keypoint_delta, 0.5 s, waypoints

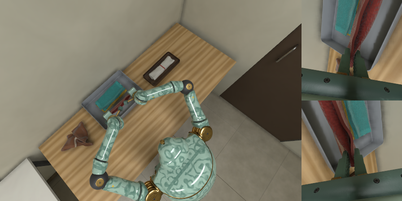R -165 990 394, -45 79 41, -55 -61 57, 11. L -305 988 240, -44 79 43, 59 61 -53, 9. Base. Camera 1180, -2 94 33, 100 2 0

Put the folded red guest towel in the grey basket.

R453561558500501498505508494 L454560558502501499507508495 B500500500
